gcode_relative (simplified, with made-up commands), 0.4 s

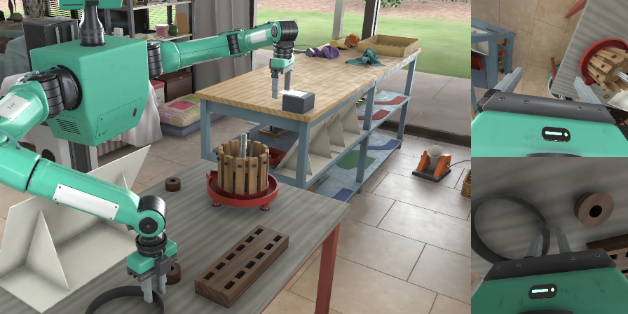R 572 -445 26, 0 -1 -100, 25 97 -1, 29. L 559 376 304, 0 -1 -100, 0 -100 1, 110. Base. Camera 1111 -1149 768, -39 82 -41, 90 44 2

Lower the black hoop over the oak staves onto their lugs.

T1 G91 G1 X-0.5 Y-0.3 Z-0.2 A0.0 B0.0 C0.0 S1.3
